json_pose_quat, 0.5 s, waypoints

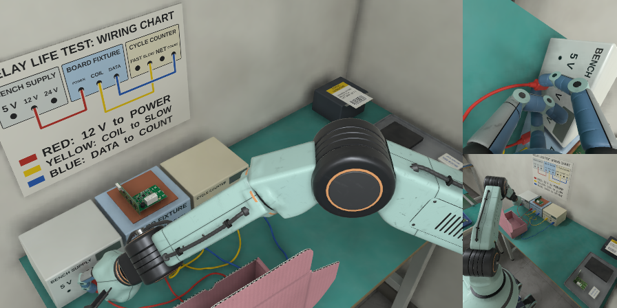R 555 503 849, 56 26 -79, 83 -22 52, 20, tips 0 28 101, 11 1 142, -15 1 144. Base. Camera -20 637 1681, 57 -48 -67, -64 -77 0
{"arm": {"position": [0.555, 0.503, 0.849], "rotation": [0.089, 0.713, 0.620, 0.315], "gripper": 0.020, "thumb": [0.000, 0.028, 0.101], "index": [0.011, 0.001, 0.142], "middle": [-0.015, 0.001, 0.144]}, "base": [0.000, 0.000, 0.000]}

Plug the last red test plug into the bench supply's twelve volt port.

{"arm": {"position": [0.563, 0.501, 0.844], "rotation": [0.091, 0.714, 0.619, 0.314], "gripper": 0.005, "index": [-0.008, 0.001, 0.133], "middle": [0.007, -0.004, 0.132]}}
